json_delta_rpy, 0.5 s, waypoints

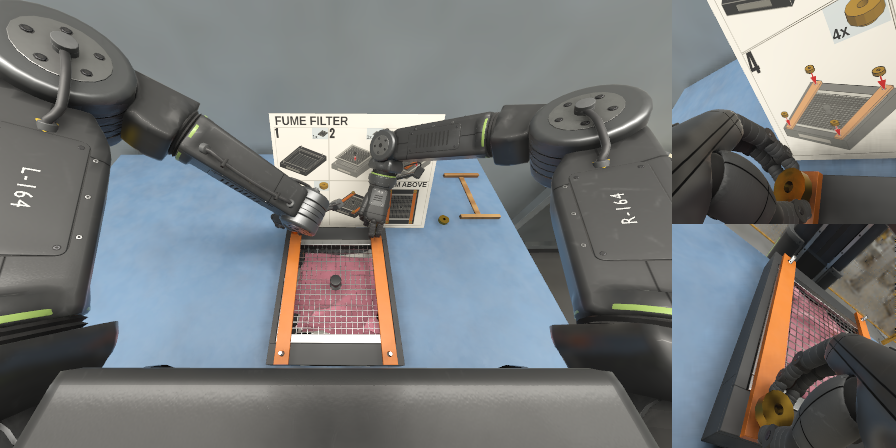R 453 -103 67, 0 0 -100, -95 30 0, 20, tips 12 23 104, 20 57 105, 6 56 104, -8 36 47, -18 35 42. L 452 105 68, 0 0 -100, -78 -63 0, 21, tips 13 -23 104, 20 -56 105, 6 -57 105, -8 -34 50, -18 -34 46. Base. Head 0 55. Camera 127 0 553, 57 0 -82, 0 -100 0

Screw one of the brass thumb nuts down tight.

{"right": {"position": {"x": 0.2, "y": -0.3, "z": 0.4}, "rotation": {"roll": 0.0, "pitch": -0.2, "yaw": 0.0}, "grip": 0.07, "thumb": {"thumb_x": 3.9, "thumb_y": 19.7, "thumb_z": -5.9}, "index": {"index_x": -2.9, "index_y": -12.8, "index_z": -3.8}, "middle": {"middle_x": -0.8, "middle_y": -7.1, "middle_z": -2.0}, "ring": {"ring_x": -0.3, "ring_y": -0.2, "ring_z": 0.3}, "little": {"little_x": 0.4, "little_y": -0.8, "little_z": 0.6}}, "left": {"position": {"x": -0.4, "y": -0.1, "z": -0.4}, "grip": 0.08, "thumb": {"thumb_x": 1.0, "thumb_y": -16.9, "thumb_z": -5.0}, "index": {"index_x": -1.8, "index_y": 9.8, "index_z": -2.7}, "middle": {"middle_x": -1.4, "middle_y": 8.8, "middle_z": -2.9}, "ring": {"ring_x": 0.0, "ring_y": -1.0, "ring_z": -2.7}, "little": {"little_x": -0.1, "little_y": -1.2, "little_z": -3.0}}}
